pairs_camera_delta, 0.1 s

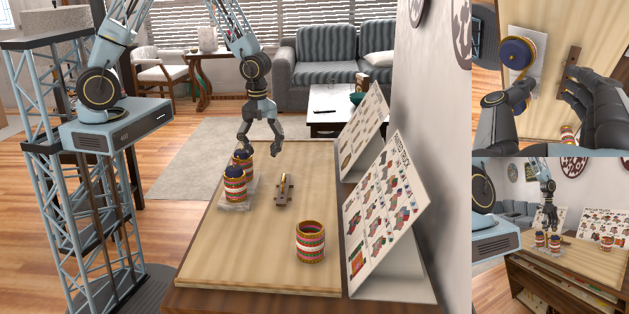R 88 -30 1454, 10 91 40, 99 -7 -8, 54, tips 0 -40 176, 30 37 178, 0 37 179, -30 36 178. Base. Camera 723, -7 -91 -40

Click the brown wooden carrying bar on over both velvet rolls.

position x=+41 y=+31 z=-16 rotation rx=+0.3 ry=+5.1 rz=+1.0 grip=-6 thumb thumb_x=+0 thumb_y=+4 thumb_z=+0 index index_x=+0 index_y=-3 index_z=+0 middle middle_x=+0 middle_y=-3 middle_z=-1 ring ring_x=+0 ring_y=-3 ring_z=+0 | base forward=+0 left=+0 turn_left=+0.0
